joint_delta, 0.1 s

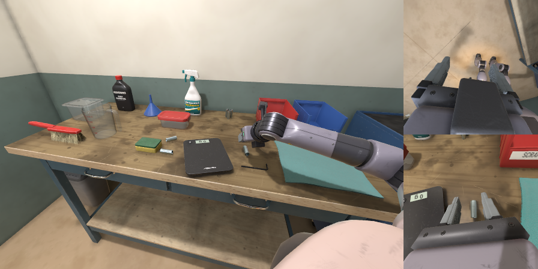R joints 26 78 -23 117 -143 74 64, 489 -487 969, 67 -38 -64, -48 -88 2, 48. L joints 117 53 -102 80 -76 102 -153, 484 369 1061, 0 0 -100, 0 -100 0, 94. Torso joints 340. Camera 135 -48 1290, 74 -46 -49, -53 -85 0

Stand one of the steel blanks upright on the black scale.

R500468493489468528540500 L500501500501500500500500
